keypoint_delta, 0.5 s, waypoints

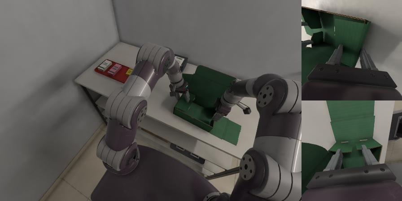R 370 640 364, 1 100 2, -48 2 -88, 60. L 196 641 472, 39 91 -16, -76 42 51, 53. Base. Head 29 54. Camera 721, 0 81 58, 100 0 0

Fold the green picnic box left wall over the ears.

R501508499496501494501499502 L538522469433493565437548564 B500500500 E500500
